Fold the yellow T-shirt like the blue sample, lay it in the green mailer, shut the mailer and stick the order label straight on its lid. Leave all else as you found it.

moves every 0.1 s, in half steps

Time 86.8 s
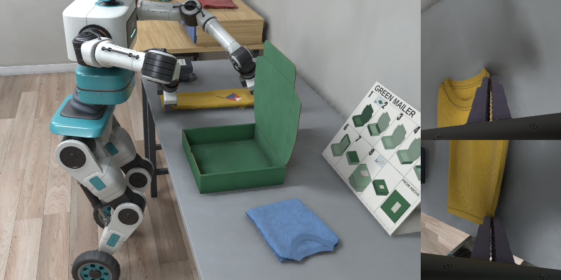C530 R461705659490581558514559420004e466621552 L558704679540584538516534407005e483622705

hold
R500500500500500500504 L500500500501500502503
R500498500500500500508 L500498500501500502507
hold
R500496500500500500506 L500498500500502500513
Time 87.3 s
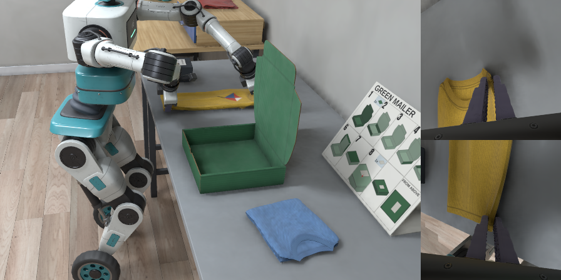C530 R461705659490581558514559420018e466621551 L558704679539584538516534407018e483622705

hold
R500498500500500500506 L500500500500500500506
R500498500 L500500500
R500496500
hold
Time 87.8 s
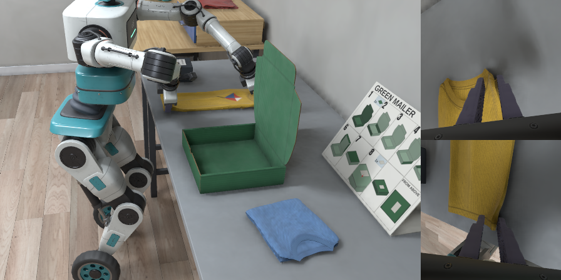C530 R461704659490581558514559420024e466620551 L558704679539584538516534407024e483622705

R499498498 L499496498
R500488491 L495486494
R502476483 L487474489
R503470480 L485468485
R504468478 L485468485
